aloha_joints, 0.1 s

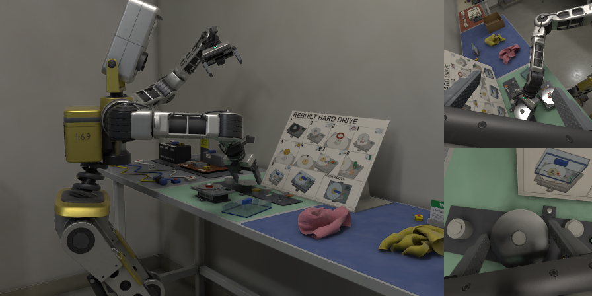R joints 88 11 -104 88 -119 48 49, 517 93 843, 44 40 -81, 67 -74 0, 91. L joints 102 47 -52 77 -50 93 -60, 450 171 1259, 9 -84 -53, -91 15 -39, 110. Torso joints 345. Base. Camera -43 -1687 1259, 25 96 -16, 97 -25 0
[1.784, 0.824, -0.899, 1.340, -0.872, 1.618, -1.041, 1.00, 1.536, 0.184, -1.814, 1.529, -2.075, 0.842, 0.858, 0.82, 0.345, 0.000, 0.000, 0.000]

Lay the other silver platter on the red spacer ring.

[1.784, 0.824, -0.899, 1.340, -0.872, 1.617, -1.041, 1.00, 1.556, 0.193, -1.800, 1.548, -2.055, 0.861, 0.853, 0.80, 0.345, 0.000, 0.000, 0.000]
